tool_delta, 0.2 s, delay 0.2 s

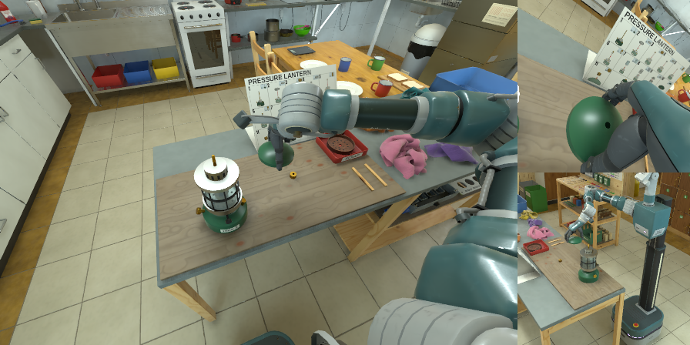R 47 385 423, 0 100 2, -9 -2 100, 93, tips 14 -7 124, 24 101 125, 6 102 125, -10 42 56, -22 42 51. Base. Head -20 48. Camera 621, 0 74 67, 100 0 0

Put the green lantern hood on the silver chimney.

R585474429500500500485t500521502i499488502m500491501r500501500l501500500 B500500500
